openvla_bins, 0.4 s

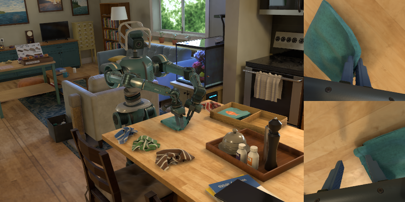R 180 151 1925, 18 94 29, -40 -20 90, 48. L 245 115 2013, -29 86 42, 87 42 -27, 7. Base. Camera 843, -5 -94 -33

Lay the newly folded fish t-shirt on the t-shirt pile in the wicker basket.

124 122 131 154 152 147 111 128 128 128 128 128 128 12 128 128 128
